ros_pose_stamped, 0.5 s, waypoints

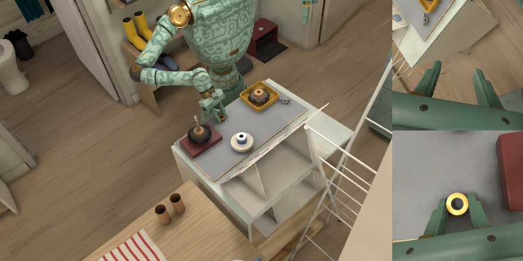R 469 -301 927, 50 9 -86, 18 -98 0, 31. L 396 237 1145, 33 -38 -87, -56 66 -50, 52. Base. Camera 1413 -801 2113, -61 23 -76, 52 84 -15
right_pose: {position: {x: 0.4687, y: -0.3012, z: 0.9270}, orientation: {x: -0.961, y: -0.085, z: -0.263, w: 0.026}}
right_gripper: {position: 0.0309}
left_pose: {position: {x: 0.3962, y: 0.2372, z: 1.1448}, orientation: {x: -0.332, y: 0.907, z: -0.243, w: 0.091}}
left_gripper: {position: 0.0519}
base: {forward: 0.0000, left: 0.0000, turn_left: 0.000}

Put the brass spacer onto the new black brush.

right_pose: {position: {x: 0.4737, y: -0.3157, z: 0.9799}, orientation: {x: -0.961, y: -0.086, z: -0.262, w: 0.023}}
right_gripper: {position: 0.0204}
left_pose: {position: {x: 0.3963, y: 0.2373, z: 1.1448}, orientation: {x: -0.332, y: 0.907, z: -0.243, w: 0.091}}
base: {forward: 0.0000, left: 0.0001, turn_left: 0.000}
